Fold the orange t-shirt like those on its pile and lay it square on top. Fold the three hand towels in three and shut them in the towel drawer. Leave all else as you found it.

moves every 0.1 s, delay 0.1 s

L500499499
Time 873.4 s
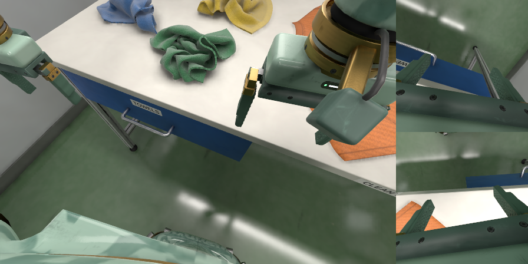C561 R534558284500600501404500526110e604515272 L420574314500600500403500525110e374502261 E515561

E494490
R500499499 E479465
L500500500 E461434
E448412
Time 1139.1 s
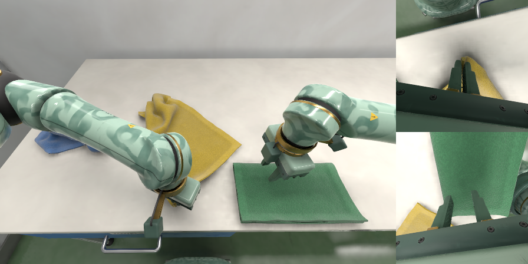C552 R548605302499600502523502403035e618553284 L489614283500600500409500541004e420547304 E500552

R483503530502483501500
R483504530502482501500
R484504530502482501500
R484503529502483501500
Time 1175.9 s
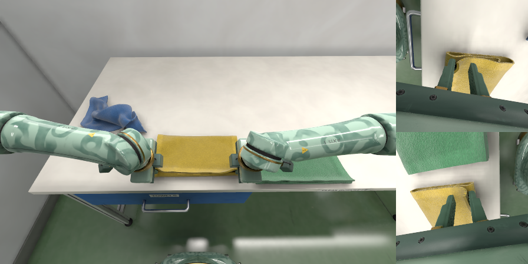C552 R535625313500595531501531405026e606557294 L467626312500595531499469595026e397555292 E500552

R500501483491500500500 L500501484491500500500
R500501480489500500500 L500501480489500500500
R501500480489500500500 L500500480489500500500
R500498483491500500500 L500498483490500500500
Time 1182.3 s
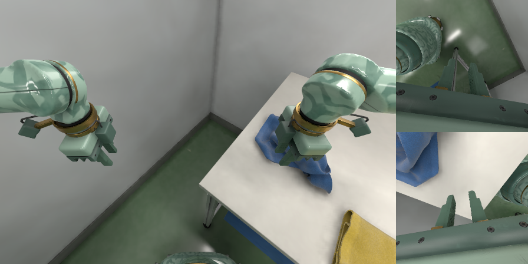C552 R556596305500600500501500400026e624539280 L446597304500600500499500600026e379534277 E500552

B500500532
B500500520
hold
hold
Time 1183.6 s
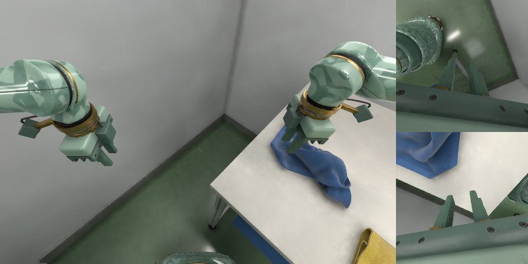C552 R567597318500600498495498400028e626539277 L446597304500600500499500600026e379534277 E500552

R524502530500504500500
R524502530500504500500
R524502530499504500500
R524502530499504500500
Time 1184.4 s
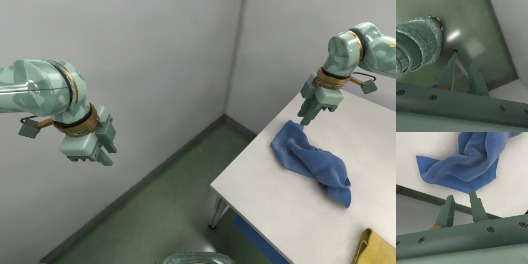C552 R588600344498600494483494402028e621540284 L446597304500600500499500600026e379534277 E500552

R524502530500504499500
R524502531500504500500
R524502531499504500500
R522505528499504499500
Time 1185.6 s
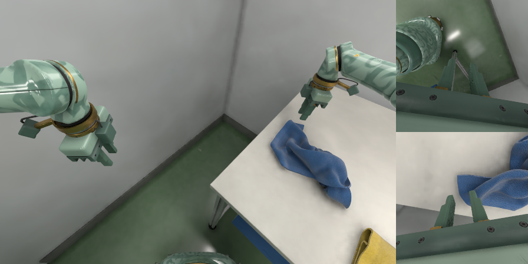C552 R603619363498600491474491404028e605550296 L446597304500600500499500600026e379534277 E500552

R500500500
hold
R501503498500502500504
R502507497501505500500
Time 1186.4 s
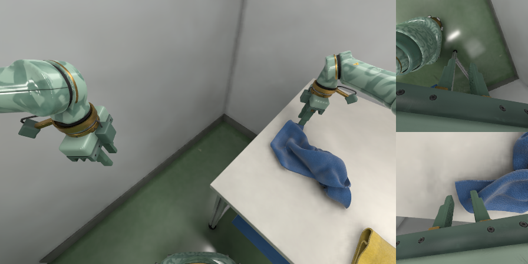C552 R605626361497600493461493408032e607553294 L446597304500600500499500600026e379534277 E500552

R502510496500506500500
hold
R500500499
hold
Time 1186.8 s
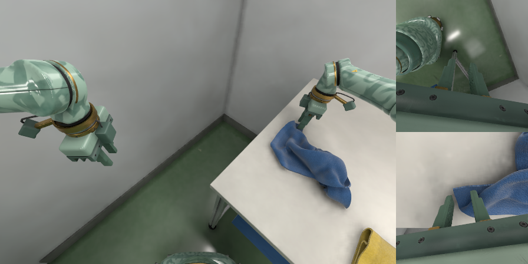C552 R605628360496600494456493410032e608555293 L446597304500600500499500600026e379534277 E500552

hold
R500505499
R500510499
R500509499
hold
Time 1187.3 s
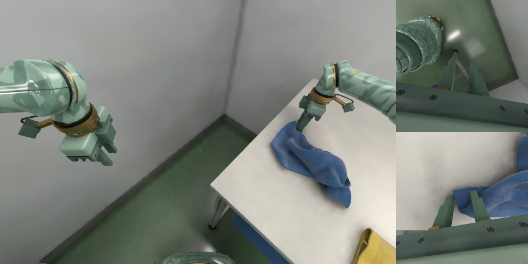C552 R605631359496600493456492410032e607556293 L446597304500600500499500600026e379534277 E500552

hold
hold
R500501500501500499497
R500501500501500499508
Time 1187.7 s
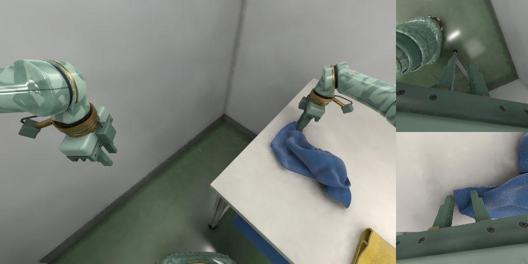C552 R605631359496600494456493411029e607556293 L446597304500600500499500600026e379534277 E500552

R501501500500500499497
hold
hold
R500502500501500500497
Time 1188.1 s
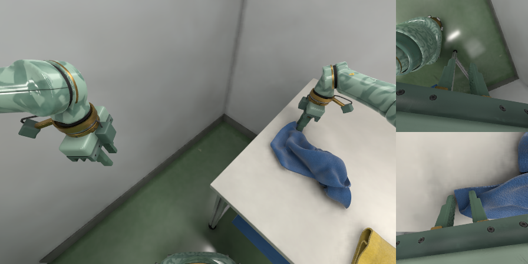C552 R605631359497600493456493411026e607556294 L446597304500600500499500600026e379534277 E500552

hold
R501501500500500500497
hold
R501502500500500499497
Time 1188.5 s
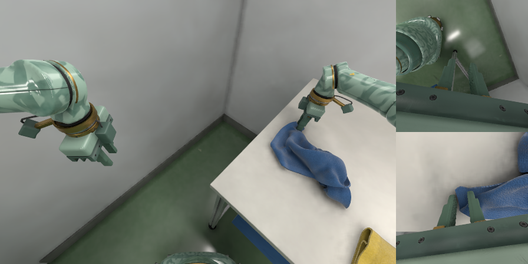C552 R605631359496600493456492411021e607556293 L446597304500600500499500600026e379534277 E500552

hold
R500502500501500500497
hold
R501502500500500500497
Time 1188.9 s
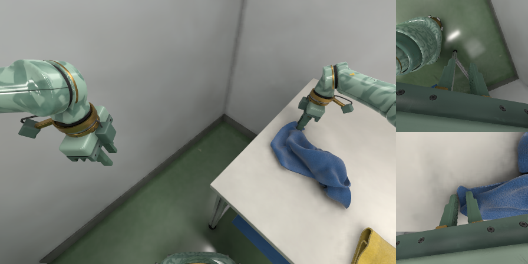C552 R605631359496600494456493411016e607556293 L446597304500600500499500600026e379534277 E500552

R501502500500500499500
R501502501501500499497
hold
R501502500500500500497
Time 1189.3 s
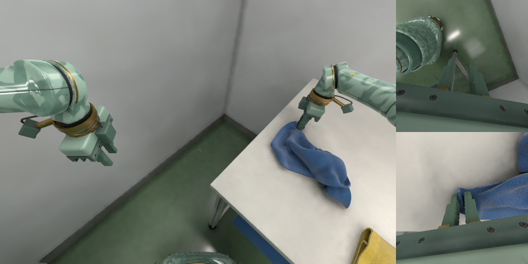C552 R605631360496600494456493411011e607556293 L446597304500600500499500600026e379534277 E500552

hold
R500502500500500499497
hold
hold
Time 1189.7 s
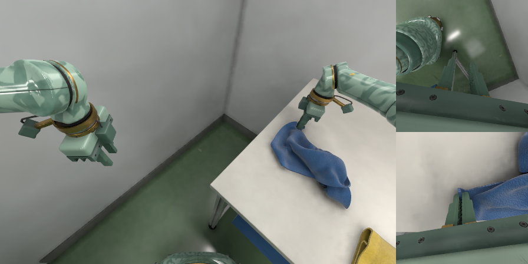C552 R605631359497600494456493411003e607556293 L446597304500600500499500600026e379534277 E500552

hold
hold
R500501500500500500490
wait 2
R500487498502501499500
R501473495504502498500
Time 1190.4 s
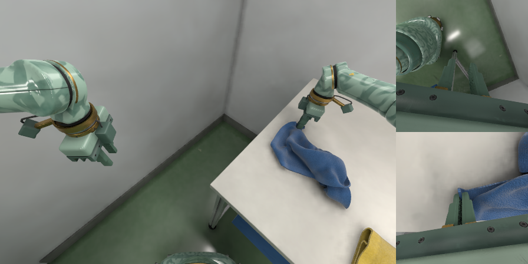C552 R605629359498600494455494411003e609555292 L446597304500600500499500600026e379534276 E500552

R502466493505502498500
R501466493504502498500
R500469492503503498500
R499472489503503497500
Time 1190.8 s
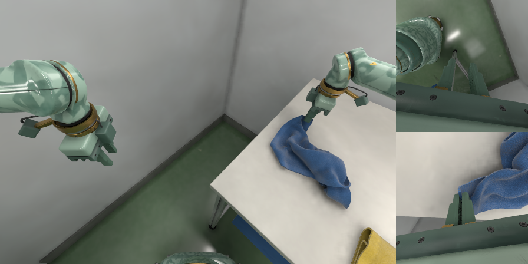C552 R605616356501600501452502412003e618548286 L446597304500600500499500600026e379534277 E500552

R499472487504503497500
R499471487504503497500
R499472487504503496500
R499473487504503496500
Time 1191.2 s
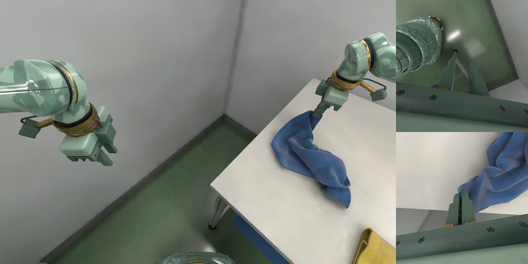C552 R605604351506600508448510415003e625542279 L446597304500600500499500600026e379534277 E500552

R499473487503503497500
R499473488503503497500e508486488
R499473488504503496500
R499472488504503496500
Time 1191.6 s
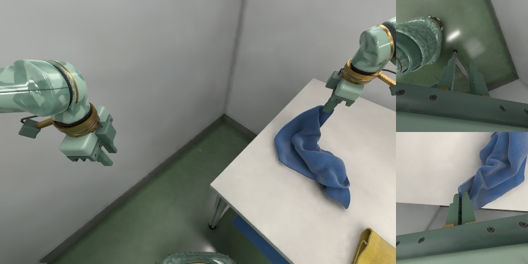C552 R604592346512598513445517418003e629537273 L446597304500600500499500600026e379534277 E500552

R500472487504504496500
R500472487504504497500
R499471487504503497500
R499469487504502497500
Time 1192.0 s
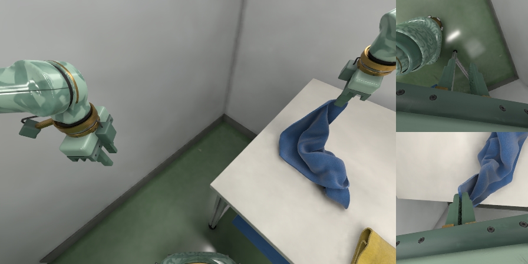C552 R604580341517597519442525422003e631533268 L446597304500600500499500600026e379534277 E500552

R499468487504502496500
R499468487504503497500
R499468487504503497500
R499468487504503497500
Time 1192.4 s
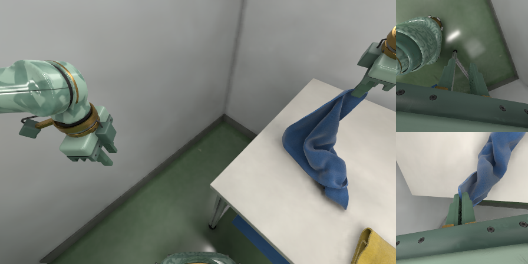C552 R604567335522594524441533426003e633529265 L446597304500600500499500600026e379534277 E500552

R499468487504503496500
R499468487504502496500
R499468486504502497500
R499468486504503497500
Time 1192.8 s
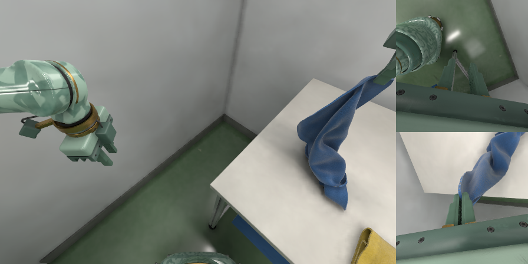C552 R603553330527592529440540431003e634525262 L446597304500600500499500600026e379534277 E500552

R499468487505503497500e499484493
R499468487505503496500e498479491
R499468487504503496500e497477490
R499469487504502497500e496480492
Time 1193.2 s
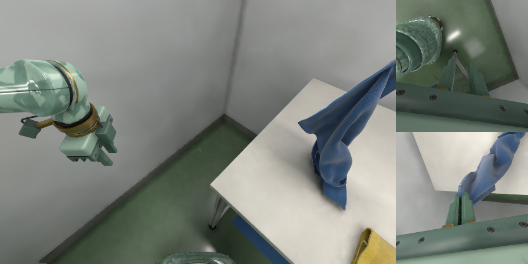C552 R603539324533588534440548436003e633517258 L446597304500600500499500600026e379534277 E500552

R499481492e498489495
R500493497501501499500
hold
hold
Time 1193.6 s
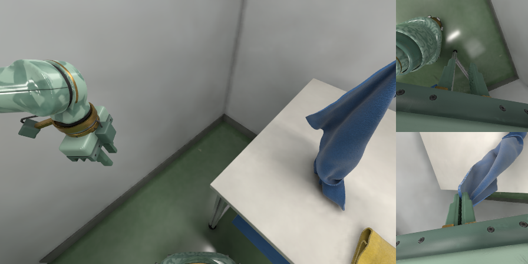C552 R603535322535587536439550438003e632514256 L446597304500600500499500600026e379534277 E500552

hold
hold
hold
hold
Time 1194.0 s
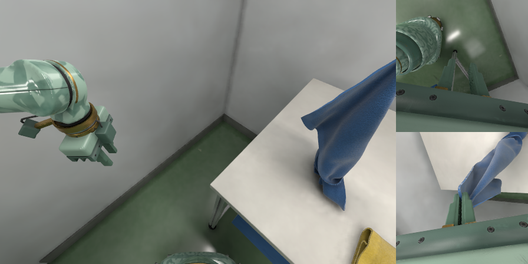C552 R603535322535587536439550438003e632514257 L446597304500600500499500600026e379534277 E500552

hold
hold
hold
hold
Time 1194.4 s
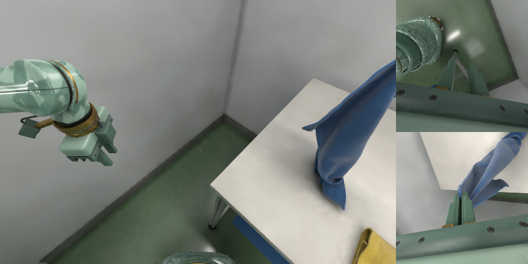C552 R603535322535587536439550438003e632514257 L446597304500600500499500600026e379534277 E500552

hold
R499499500
R498499501 B500500499
R497499502500499500500 B500500497
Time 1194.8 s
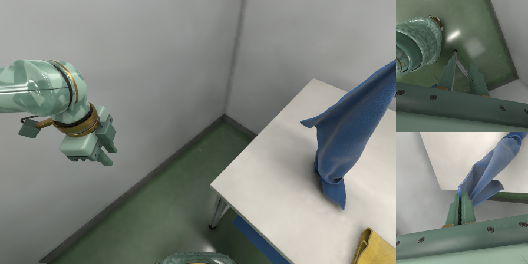C552 R602535322535587536439550438003e632514257 L446597304500600500499500600026e379534277 E500552

R497499502 B500500495
R496499503501499500500 B500500494
R495500504501498500500 B500500493
R494500505 B500501492
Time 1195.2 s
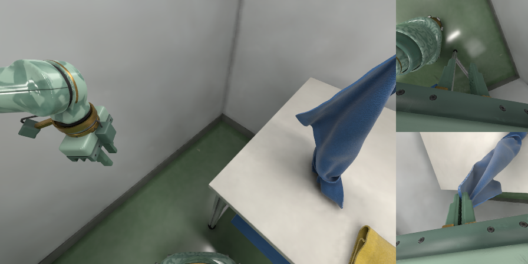C552 R601535324534587537441550437003e632513258 L446597304500600500499500600026e379534277 E500552

R493499506500498500500 B500501491
R492499507500498500500 B501500490
R491500507501498500500 B501500489
R491500508501497500500 B500501487
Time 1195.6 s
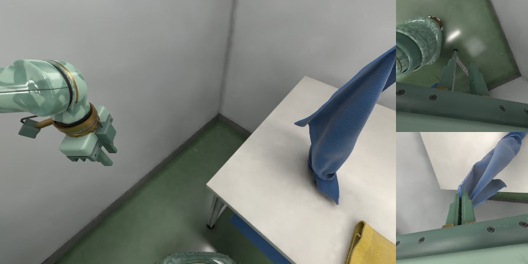C552 R597535327533587537442550435003e630512261 L446597304500600500499500600026e379534277 E500552

R489499508500497500500 B500501486
R488499508500497500500 B500501485
R488499509501497500500 B500500485
R487499510501497500500 B501500483
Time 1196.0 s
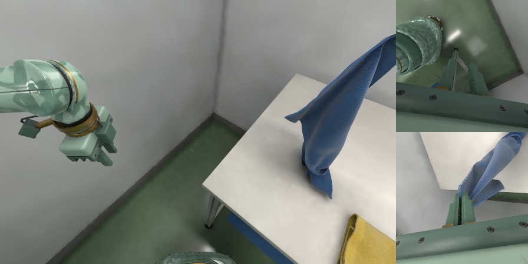C552 R593535331532586539446550433003e628511265 L446597304500600500499500600026e379534277 E500552

R486500510500496500500 B501501482
R484500510500496500500 B500501481
R483499510501496500500 B500501481
R484499510501496500500 B501501480
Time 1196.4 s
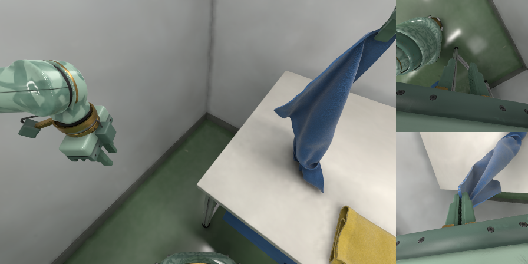C552 R586535335530586541450550430003e624510271 L446597304500600500499500600026e379534277 E500552

R484500511500496501500 B501501479
R481500512500495500500 B500501478
R481499511500495500500 B500501478
R480498510501495500500 B501501477
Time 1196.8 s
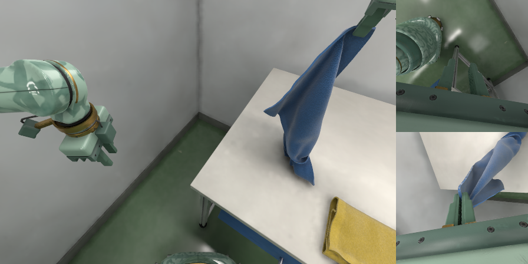C552 R578535340527587542454550426003e619509276 L446597304500600500499500600026e379534277 E500552

R480499511501495500500 B501501477
R479500512500495500500 B500501476
R478500511500495500500 B500501476
R478499509501495501500 B501501475
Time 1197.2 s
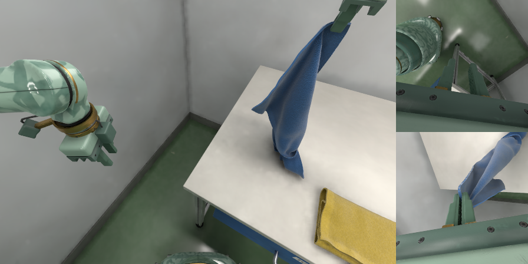C552 R569535345524587544460550423003e613508282 L446597304500600500499500600026e379534277 E500552

R478499510501495501500 B501501475
R477500511501495500500 B501501474
R476500509501495500500 B500501474
R476499508501495500500 B500501475
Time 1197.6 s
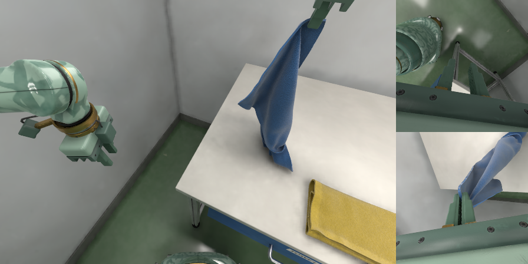C552 R559535349520587546465550421003e607507287 L446597304500600500499500600026e379534276 E500552

R477498508500495500500 B501501475
R476499509500495500500 B501501474
R476500509500495500500 B501501474
R476500506501495501500 B501501475
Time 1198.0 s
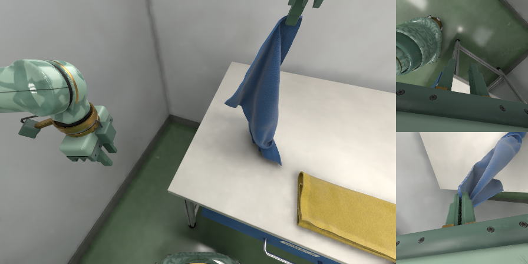C552 R549535353517587547471550418003e600507292 L446597304500600500499500600026e379534276 E500552

R476499505501495501500 B500501475
R477499506501495500500 B500501475
R476499506500495500500 B501501475
R477500505500495500500 B501501476
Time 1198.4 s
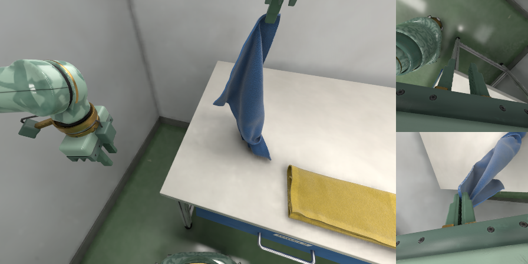C552 R539535356513587548477550416003e592507296 L446597304500600500499500600026e379534277 E500552

R477500505501495500500 B500501477
R477499504501495500500 B500501477
R478498503501495501500 B501501477
R479499503500496501500 B501501478
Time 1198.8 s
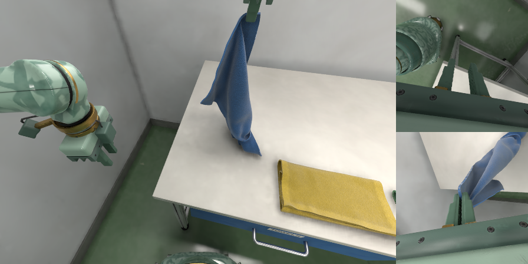C552 R529535358509587549483550415003e586507299 L446597304500600500499500600026e379534277 E500552

R479500503500496500500 B500500478
R479500502501496500500 B500500479
R481499501501496500500 B501501480
R481499501500496500500 B501501481
